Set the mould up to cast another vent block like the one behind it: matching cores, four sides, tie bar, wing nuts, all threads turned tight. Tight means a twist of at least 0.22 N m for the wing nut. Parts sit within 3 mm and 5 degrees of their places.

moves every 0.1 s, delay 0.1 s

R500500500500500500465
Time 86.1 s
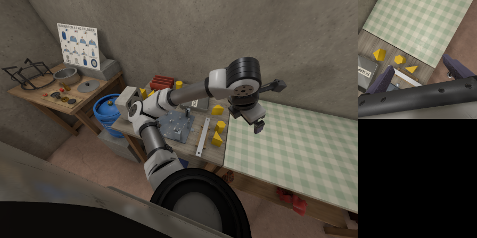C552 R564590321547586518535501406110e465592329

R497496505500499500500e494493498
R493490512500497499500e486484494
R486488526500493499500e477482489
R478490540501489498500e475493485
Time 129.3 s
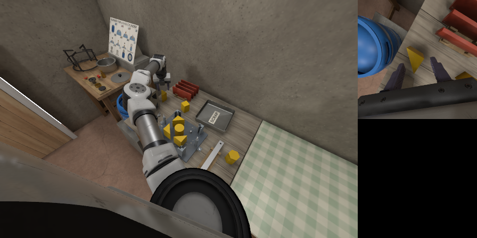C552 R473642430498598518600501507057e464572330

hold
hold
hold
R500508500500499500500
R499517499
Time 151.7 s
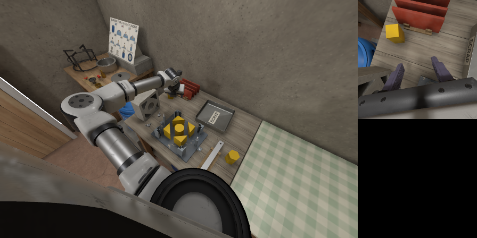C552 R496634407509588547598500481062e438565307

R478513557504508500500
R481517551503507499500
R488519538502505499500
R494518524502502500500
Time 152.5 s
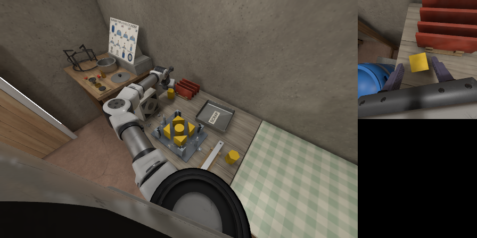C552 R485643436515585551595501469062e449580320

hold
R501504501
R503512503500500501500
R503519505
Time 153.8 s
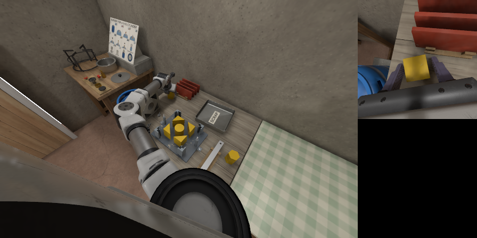C552 R487655438515585551595502469062e454587323

R500500500500500500460
hold
hold
R500500500500500500460
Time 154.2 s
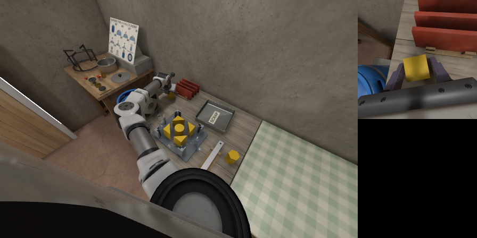C552 R487655438515585551595502469050e454587323

R501500500500500500490
R500500500500500500490
R500500500500500500490
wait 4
R501489499500501500500
R504478496500503500500
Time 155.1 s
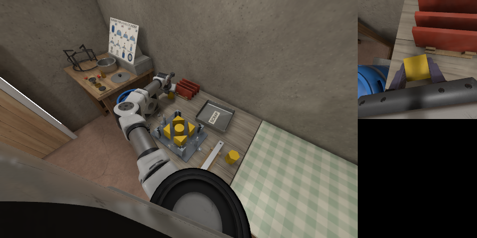C552 R487655438515585551595502469043e454587323

R512472485500509501500
R522475471500516501500
R530482461500522500500
R534489456499526499500
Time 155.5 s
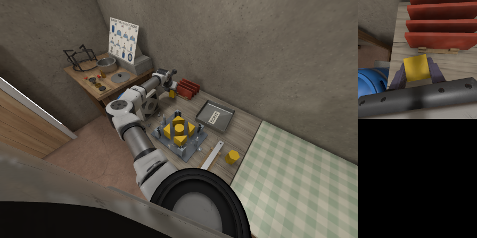C552 R491646433520585549591503458043e449582320

R535498454499527499500
R536503454499527499500
R534510455499525499500
R531514460500523499500
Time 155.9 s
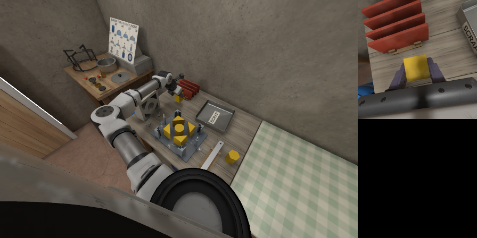C552 R505644415536585538570502429043e441583313

R522519471500517499500
R513519482500510500500
R505513492499504500500
hold
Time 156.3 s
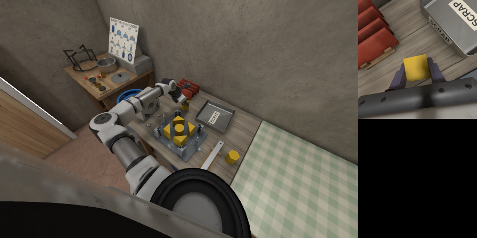C552 R514651402545585528551501414043e439588310

hold
hold
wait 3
R500501500
R500505500501500499500
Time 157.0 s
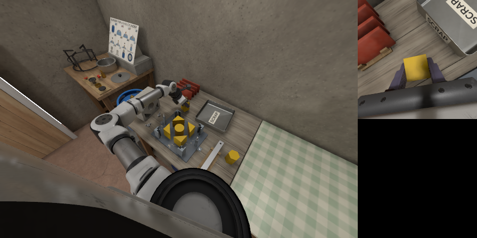C552 R515652402545585527550501414043e440589310

R500509500
R500509500501500499500
R500506500
R500503500
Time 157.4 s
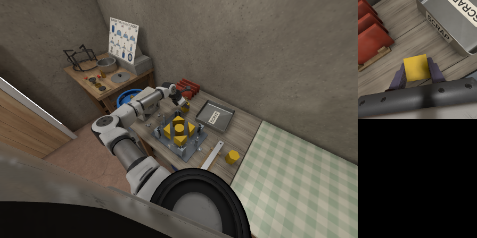C552 R515655402546584528550501414043e440591309

hold
hold
R500502499500500501513
hold
hold
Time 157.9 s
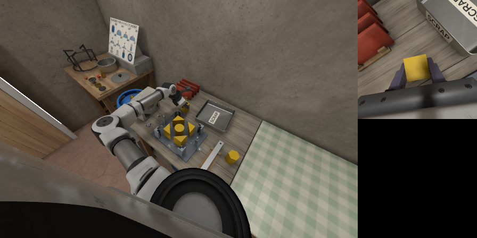C552 R515655402545585528550502414043e440591309

R500502500
hold
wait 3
R500490500
R500479500
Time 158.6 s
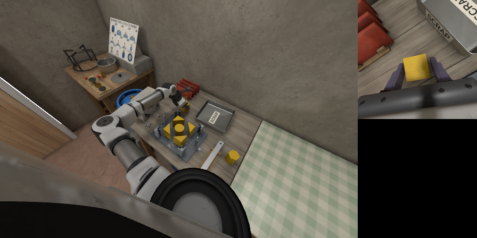C552 R515655402545585528550502414056e440591309

R500468501500498499500
R501465503501495499500
R501469510501485499500
R501477517501476498467
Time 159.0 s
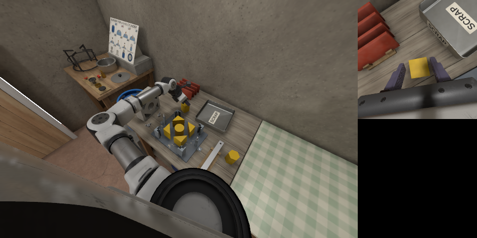C552 R515645402545584530553502415056e438585309

R501485522502470497500
R501490523503468497500
R500492523503466497500e511483511
R499493523504466498500e516490516
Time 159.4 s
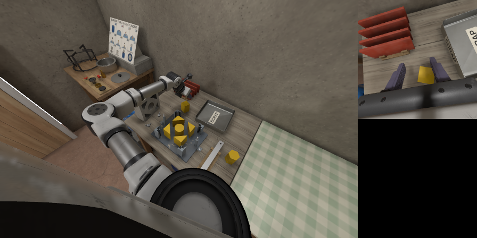C552 R515637410533582547581501441048e440576311

R498495523504466499500
R498496522504466499500
R497498521504466499500
R497498521504466499500
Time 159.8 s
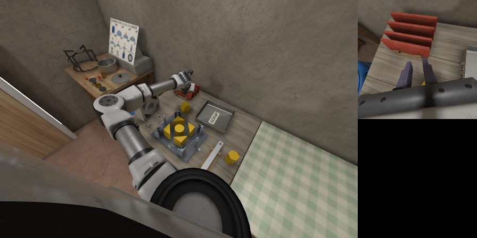C552 R514636419509578561599501483023e447574318

R497499520504466500500
R497500520504467501500
R497502519503467502500
R496504518503467502500
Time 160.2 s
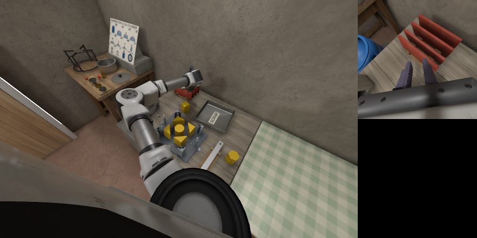C552 R513635428480575563596501529023e461576328

R496506517503467502500
R496509517503470502500
R496511514502477502500
R496513510502484501500
